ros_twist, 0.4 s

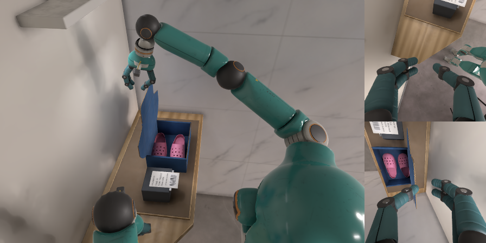R 637 -167 432, 32 -4 -95, 88 39 28, 26, tips 0 -22 145, 12 21 146, -12 21 146. L 415 255 284, 20 -21 -96, -83 -55 -6, 30, tips 0 24 145, 12 -23 147, -12 -23 147. Base. Camera 168 449 901, 32 -69 -65, -91 -42 0

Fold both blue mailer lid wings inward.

right_twist: {linear: {x: 0.021, y: -0.133, z: -0.011}, angular: {x: 0.10, y: -0.03, z: -0.38}}
right_gripper: {position: 0.029}
right_thumb: {thumb_x: 0.000, thumb_y: -0.003, thumb_z: 0.000}
right_index: {index_x: 0.000, index_y: 0.003, index_z: 0.001}
right_middle: {middle_x: 0.000, middle_y: 0.003, middle_z: 0.001}
left_twist: {linear: {x: 0.068, y: -0.090, z: 0.002}, angular: {x: -0.66, y: -0.09, z: -0.23}}
left_gripper: {position: 0.030}
left_thumb: {thumb_x: 0.000, thumb_y: 0.000, thumb_z: 0.000}
left_index: {index_x: 0.000, index_y: 0.000, index_z: 0.000}
left_middle: {middle_x: 0.000, middle_y: 0.000, middle_z: 0.000}
cmd_vel: {linear: {x: 0.000, y: 0.000}, angular: {z: 0.000}}
